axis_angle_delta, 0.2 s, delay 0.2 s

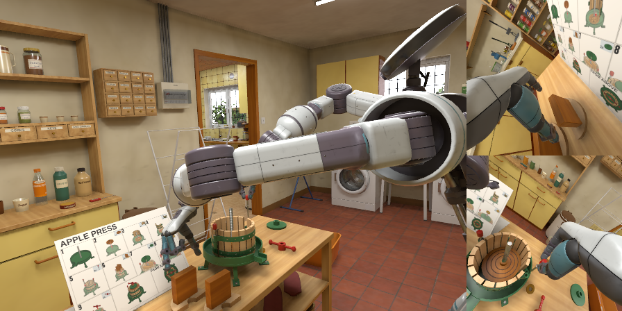R 682 159 286, -3 3 -100, 98 21 -2, 1, tips 22 43 153, 25 72 155, 9 56 78. L 616 533 158, -33 -3 -94, 15 -99 -2, 77, tips 21 8 153, 21 -124 154, 9 -54 93. Camera -216 1003 628, 75 -65 -14, -66 -75 -5

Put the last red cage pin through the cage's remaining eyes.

right position: -0.9 0.2 -0.5; rotation: -0.65 -0.76 0.02 0.5; gripper: 0.0; thumb: 0.3 1.5 -0.4; index: 0.2 -1.5 -0.5; middle: 0.0 0.0 0.0
left position: 0.0 0.0 0.0; gripper: 7.7; thumb: 0.0 0.0 0.0; index: 0.0 0.0 0.0; middle: 0.0 0.0 0.0
